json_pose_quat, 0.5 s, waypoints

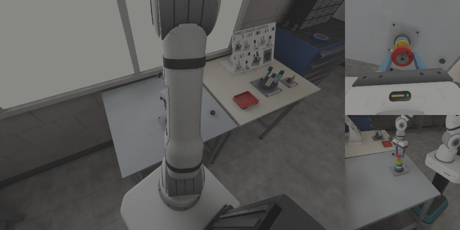R 372 -217 165, 0 0 -100, 12 -99 1, 57. Camera -19 103 755, 46 -38 -80, -64 -77 0
{"arm": {"position": [0.372, -0.217, 0.165], "rotation": [0.003, 0.998, 0.058, 0.001], "gripper": 0.057}}

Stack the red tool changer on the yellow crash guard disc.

{"arm": {"position": [0.372, -0.217, 0.158], "gripper": 0.045}}
